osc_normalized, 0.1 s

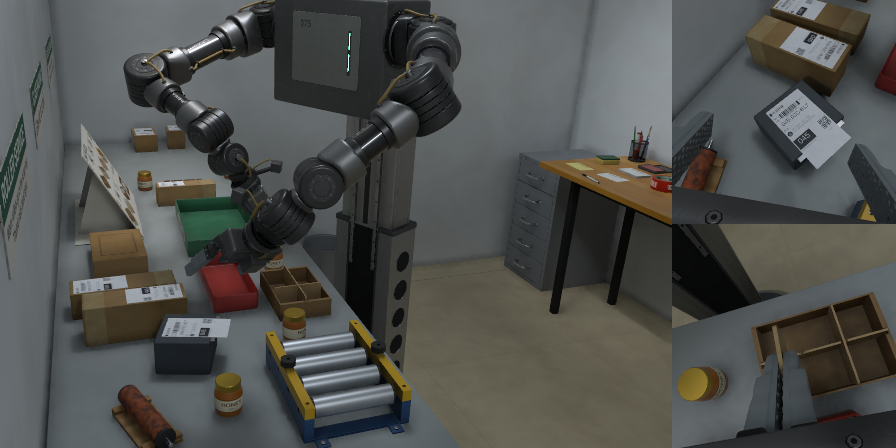R 283 4 985, -49 31 -82, 54 84 0, 2. L 630 199 1043, 12 -74 -66, -96 8 -27, 110. Base. Camera 1359 1101 1570, -71 -61 -35, -66 75 4

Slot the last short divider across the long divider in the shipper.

[0.000, 0.000, 0.000, 0.000, 0.000, 0.000, 1.00, -0.001, -0.008, 0.003, 0.000, 0.000, 0.000, -1.00, -0.004, 0.000, 0.039]
